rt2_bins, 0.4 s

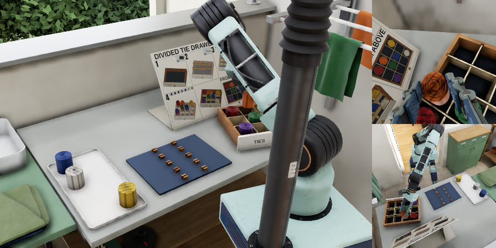R 672 -203 142, 41 -47 -78, -75 -66 0, 45. Base. Camera -555 484 816, 81 -29 -51, -33 -94 1

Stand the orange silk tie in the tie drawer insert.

0 127 126 116 126 126 128 177 128 128 128
